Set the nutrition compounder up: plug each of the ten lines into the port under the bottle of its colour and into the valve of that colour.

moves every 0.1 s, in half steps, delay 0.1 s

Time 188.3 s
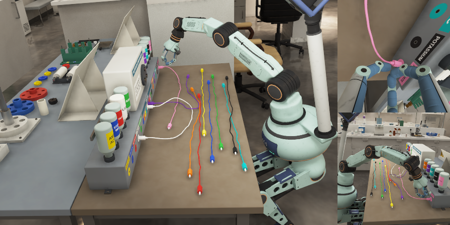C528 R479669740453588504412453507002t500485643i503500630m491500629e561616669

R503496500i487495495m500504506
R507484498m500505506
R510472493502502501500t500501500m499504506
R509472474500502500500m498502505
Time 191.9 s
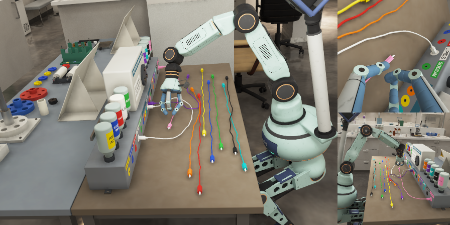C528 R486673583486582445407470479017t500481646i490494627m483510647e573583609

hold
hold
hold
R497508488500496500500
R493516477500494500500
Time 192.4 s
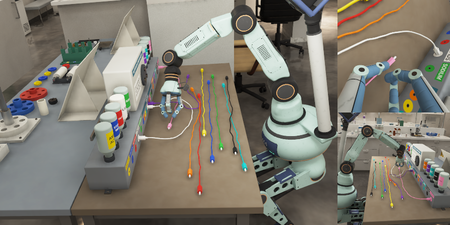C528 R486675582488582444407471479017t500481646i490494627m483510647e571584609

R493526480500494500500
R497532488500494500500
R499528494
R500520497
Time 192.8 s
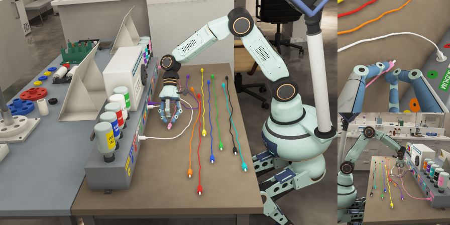C528 R485679579490582444407471475017t500481646i490494627m483510647e567587608

R500510500
hold
hold
hold
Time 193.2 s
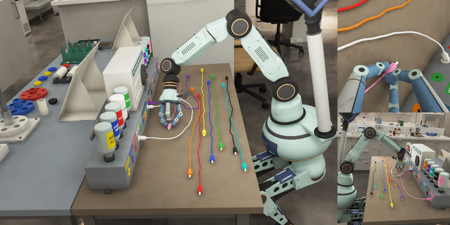C528 R485683578491582443408471474017t500481646i490494627m483510647e566588608

Rt500511500m511493499
hold
hold
Rt500508499m510494497
Rt500511497m513490494
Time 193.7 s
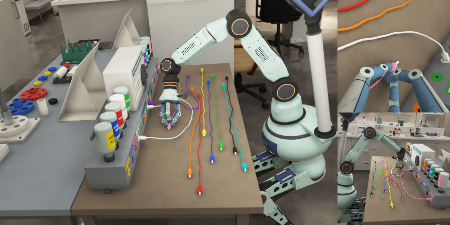C528 R485683578490582443408471474008t500488648i490494627m489507648e566588608

Rt500514495
Rt500515493
Rt500514491
Rt500512490
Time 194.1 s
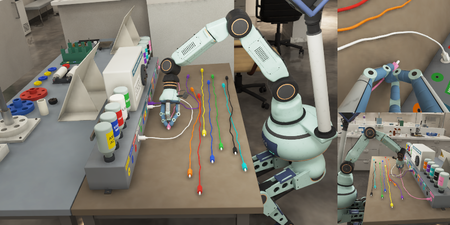C528 R485683578491582443408472474005t500493648i490494627m491510649e566588608

hold
hold
hold
R500486500500500503500
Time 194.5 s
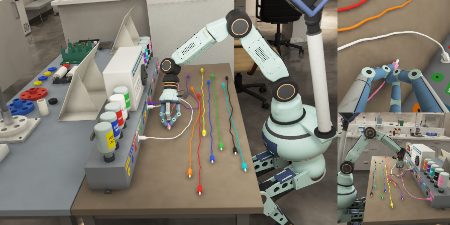C528 R485683578491582443408472474005t500493645i490494626m493511649e566588608

R500472500501502506500
R502460507502510507500
R502454514505518504500
R501460528506528499500
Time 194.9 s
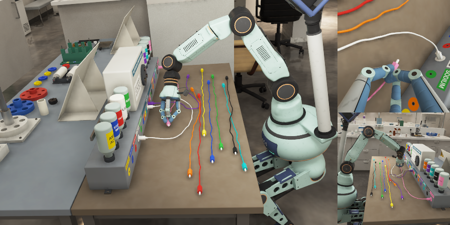C528 R485678579486582445408469477005t500493645i490494626m494512649e570585608

R500470540505534496500
R500482543505536494500
R500488543505538494500
R500492543504538495500
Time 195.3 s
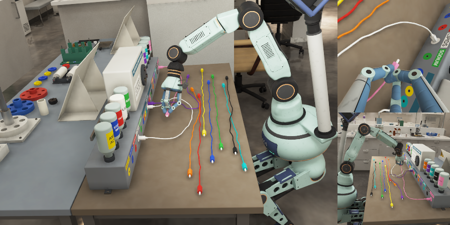C528 R485671586476584452404471498005t500493645i490494626m494512649e578581608

R500492540502538494500
R501496538502538494500
R501496538502538494500
R499496537501538496500
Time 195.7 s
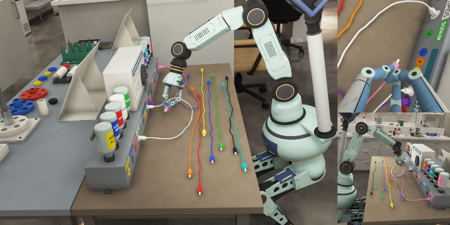C528 R485669596467587462406475525005t500493645i490494626m494512649e583578608

R499498537500538497500
R500498536498536496500
R499498537498538496500
R499500537498538499500
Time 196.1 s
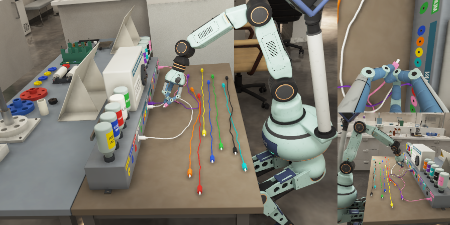C528 R485669604461588472416479550005t500493645i490494626m494512649e586577608

R502500537497538500500
R499498537497538500500
R498500539497538500500
R498500539496538502500
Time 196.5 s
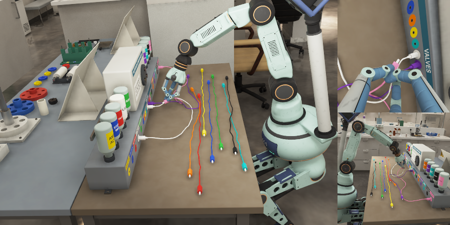C528 R484669612455587482434481573005t500493645i490494626m494512649e589576608

R498498539495536504500
R497500540495536504500
R494502544495538504500
R492502547495538504500
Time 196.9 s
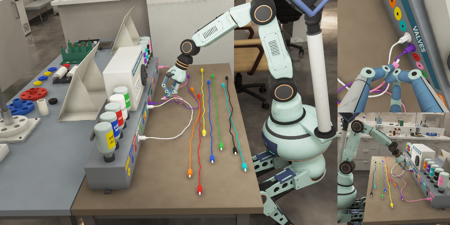C528 R484669620450586491454483587005t500493645i490494626m494512649e590576608

R488504546494536505500
R476510545492536507500
R467516540492532504500
R459522527495520504500
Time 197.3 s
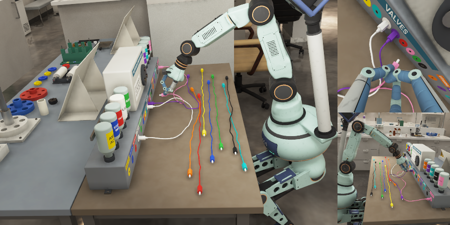C528 R480670632446584502484487598005t500493645i490494626m494512649e588577609

R460522512498508503500
R476512502
R493502500500500500500
R500500500
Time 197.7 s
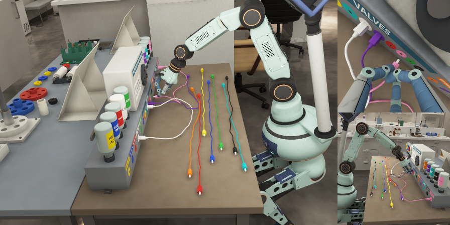C528 R473674635445583505493490599005t500493645i490494626m494512649e580579611

hold
hold
R496500499
R493500500500502497500
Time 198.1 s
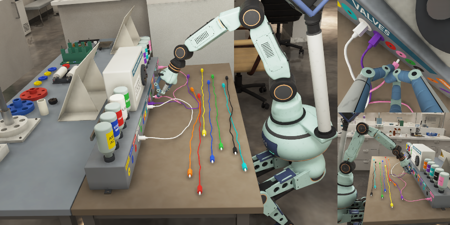C528 R473674635445583505493490599005t500493645i490494626m494512649e580580611

R491502498
R491502498
R490500500500500497500
R490500500
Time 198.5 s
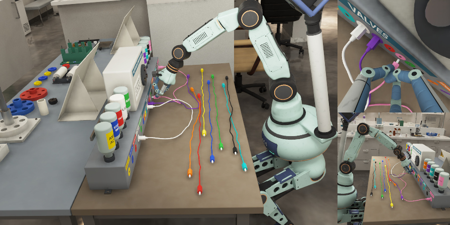C528 R471674635446584505494490599005t500493645i490494626m494512649e578580611

R490502500
R493502500
R496502499501500508500
R497504500502500514500
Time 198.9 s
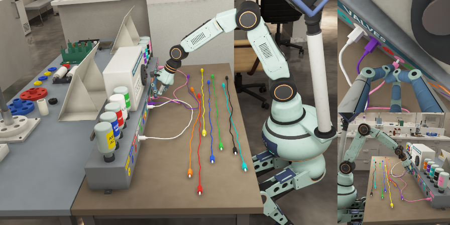C528 R469674635447584505494490599005t500493645i490494626m494512649e576581612

R499500504502492504500
R496496505499486489500
R492494501497496480500
R492494497499512482500
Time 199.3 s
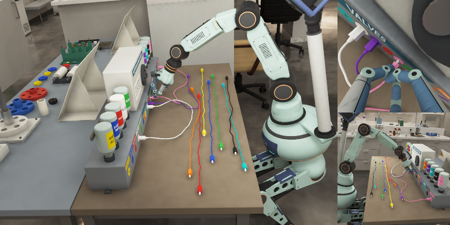C528 R468674636447585502488491599005t500493645i490494626m494512649e576581612

R495500494500520497500
R498504493501518511500
R498504499502504517500
R498504503501490511500
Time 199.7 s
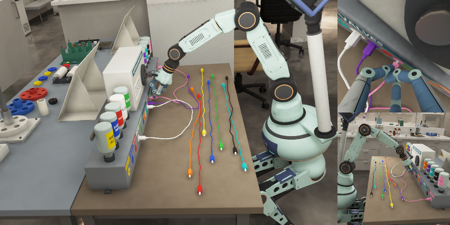C528 R468674635448585508499490600005t500493645i490494626m494512649e575582612

R494502505500490503500
R492500501499496494500
R492498501500498493500
R492500501499500494500
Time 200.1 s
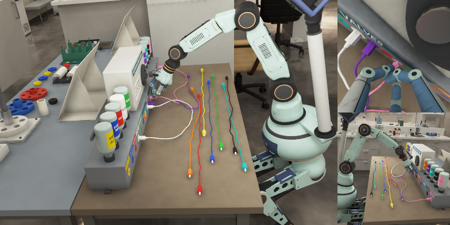C528 R467674635447585505494490599005t500493645i490494626m494512649e575582612

R494500501500500500500
R494502501500500503500
R497502500500500503500
R500502500
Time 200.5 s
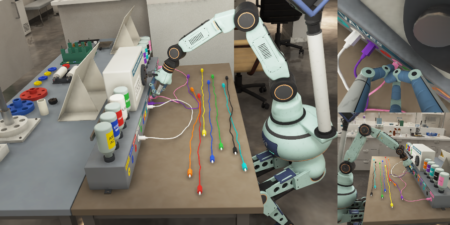C528 R467674635448585505494490599005t500493645i490494626m494512649e575582612

hold
hold
hold
hold
Rt500484500m491505500
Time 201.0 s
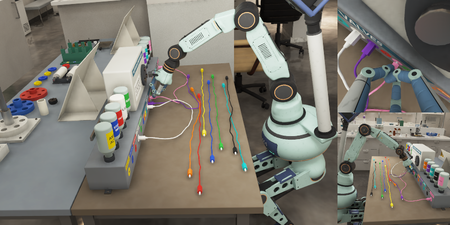C528 R467674635447585505494490599005t500493645i490494626m494512649e575582612

Rt500487497m489506499
Rt500486497m490507499
Rt500491500m493502500
Rt500496503m497497500
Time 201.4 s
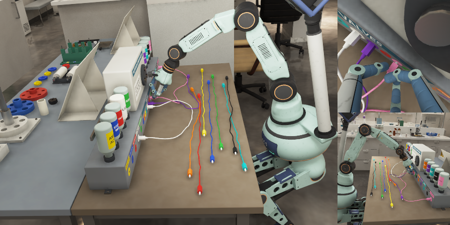C528 R467674635447585505494490599021t500479642i490494626m485517647e575582612

Rt500500504m498495500
Rm499496499
Rt500502501m500497499
Rt500502500
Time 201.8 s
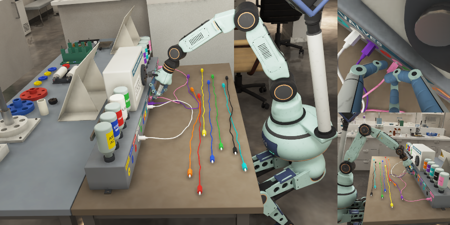C528 R467674635447585505494490599021t500477646i490494626m482512647e575582612

Rt500500501
Rt500499500
Rt500499500
R503500500
R511496499503496500500
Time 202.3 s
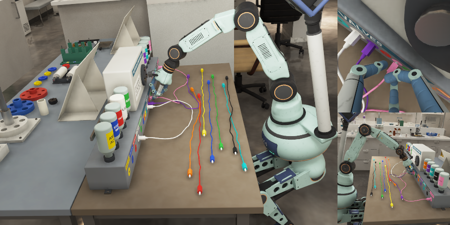C528 R467674635447585505494490599021t500477647i490494626m482511647e575582612

R521492499506488499500
R523490500520466497500
R520490500535440494500
R514494501543424490500
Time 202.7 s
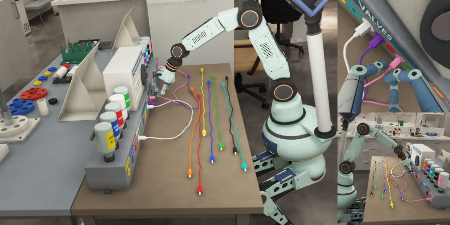C528 R471672635447585505475480595021t500477647i490494626m482511647e578580611

R509498502546418490500
R503498500550412491500
R501500498550410491500
R500500500544420491500
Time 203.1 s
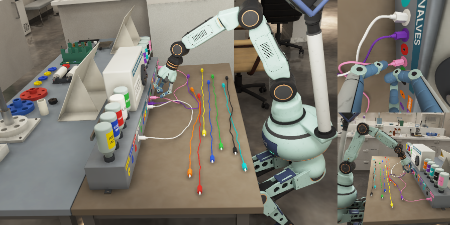C528 R473672635451587503430459558021t500477647i490494626m482511647e579580611

R500500500538434494500
R500500500522460497500
hold
hold
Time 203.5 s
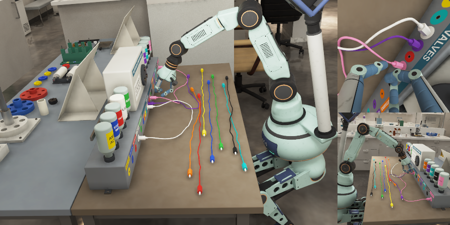C528 R473672635453588504412453508021t500477647i490494626m482511647e578580611

hold
R498500499t500517501i518510490m503497479
R498502499t500522500i525514484m502498462
R497508498
R496512499i512507493
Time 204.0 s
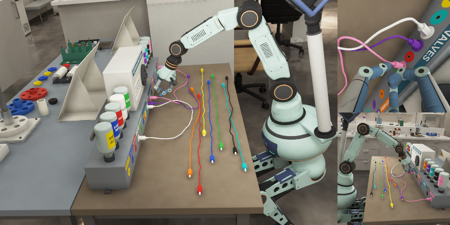C528 R473672635453588504412453508001t500491648i502501617m488507627e578581612

R496508499t500504500m497502495
Rt500502500i504502498m498501498
R497500500
R493500502t500499501
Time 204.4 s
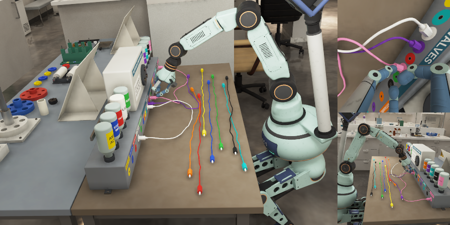C528 R472673635453588504412453508007t500500647i514508610m484509609e577581612

R490498503t500499500
R492496501t500500499
R492498501
R490498503t500504498
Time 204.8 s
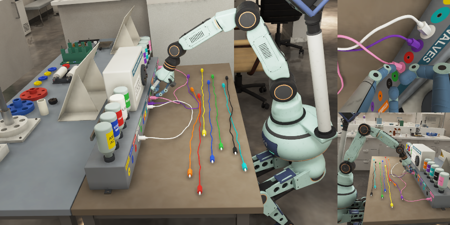C528 R471673635453588504412453508011t500497648i517509608m483509608e576582612

R486494502
R483492502t500506497
R482496501t500508496
R482500501
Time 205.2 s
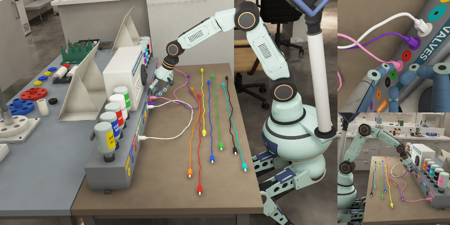C528 R469671635454589504412454508014t500492650i517509608m483509608e575582612

R484502501t500510495
R484500501t500511494
R482502501t500513494
R480502500t500515493
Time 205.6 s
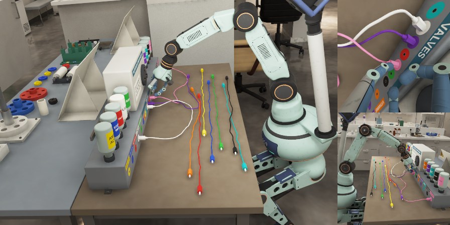C528 R468671636454589504411454508016t500491651i517509608m483509608e574583613

R480502500t500517491
Rt500519490
R483502499t500521489
R483502499t500523488
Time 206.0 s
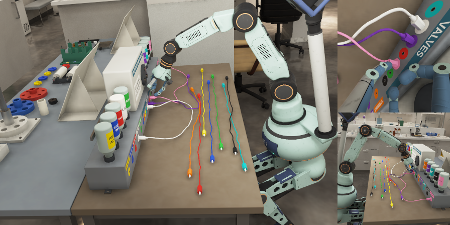C528 R467670636455589504411455508017t500488652i517509608m483509608e573583613

Rt500525487
R480502500t500526486
R480504500t500527485
R483506499t500529484
R504512498t500530483
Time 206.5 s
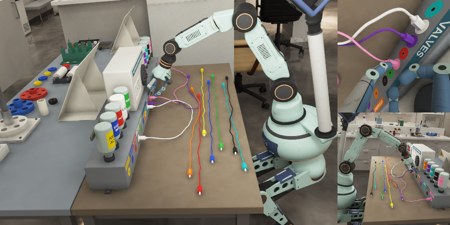C528 R467670636456590504411455508017t500488652i517509608m483509608e572583613

R522514497t500530482
R521500496t500529480
R512482497t500511492
R506486499t500491507
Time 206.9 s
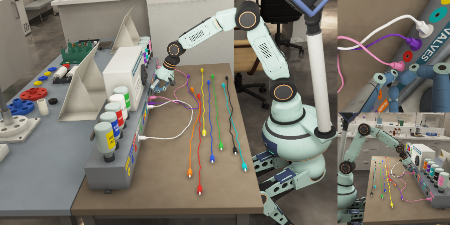C528 R471672635454589504412454508021t500517635i517509608m483509608e576581612

Rt500483512
R502500501t500487509
Rt500491506
R500500500t500495503
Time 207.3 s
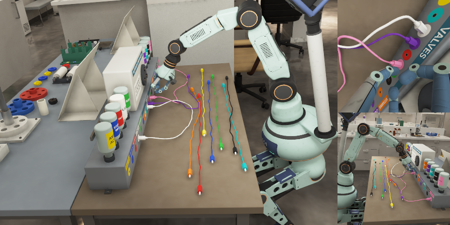C528 R472670635453588504412453508012t500504644i517509608m483509608e578581612

hold
Rt500498499i491495503m509495503
Rt500483503
Rt500482503i490495503m509495503
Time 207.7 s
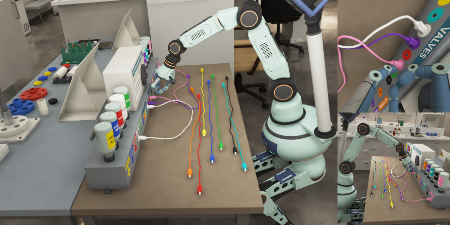C528 R472670635453588504412453508007t500500646i515508609m485509609e578581612

Rt500482502i490495502m510495502
Rt500490500i490495501m509495502
Rt500497498i490495501m509496503
Rt500502497i489496501m507498504
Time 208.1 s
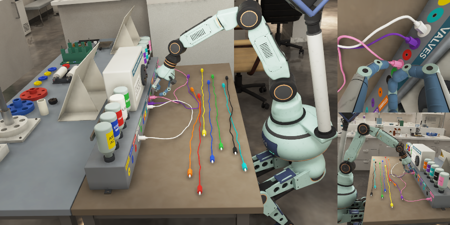C528 R472670635453588504412453508008t500479649i508502617m492502616e578581612

Rt500504497i488496501m506499504
Rt500505496i488497501m505501505
Rt500505496i488497500m504502505
Rt500504496i488496500m503502506
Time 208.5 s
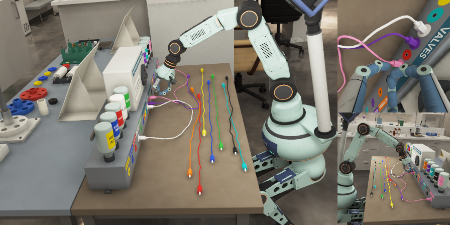C528 R472670635453588504412453508003t500484644i503499628m491501627e578581612

Ri488496499m503503506
Rt500501499i488495496m502503506
R504492501502500501500m501504506
R509476502502502504500m500503506
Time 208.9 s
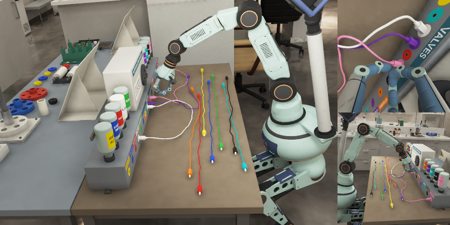C528 R472670635453588504412453508003t500485642i499497633m489504636e578581612

R517468511499510504500m497502506
R525470527496522502500m495502506
R528480542494532501500m495503505
R528488546493536500500
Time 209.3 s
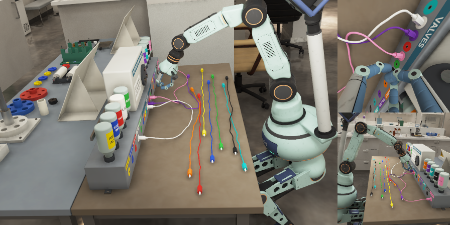C528 R476664639452587508415451518012t500487641i490494627m485508645e583578611

R525496547491538498500m499501501
R522498544491538498500
R521498541493538500500
R520500540493536500500t500499501
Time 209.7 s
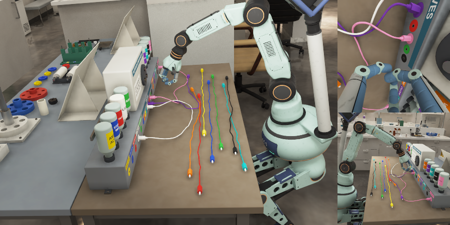C528 R481663649456588515423454544013t500487641i490494627m484510647e585578611

R519500537493536500500
R518500539493538500500t500499501
R518500536494538501500t500499501
R516502535495538504500
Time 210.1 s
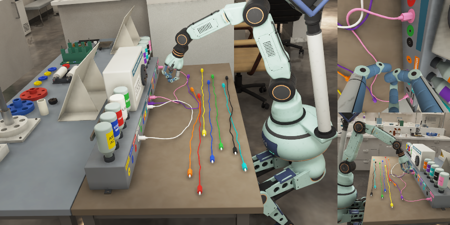C528 R486663658461589522439457566014t500486642i490494627m484510647e585578611

R518502536495538504500
R518502536495538504500t500499501
R517502533495538504500
R516502532495538504500t500499501
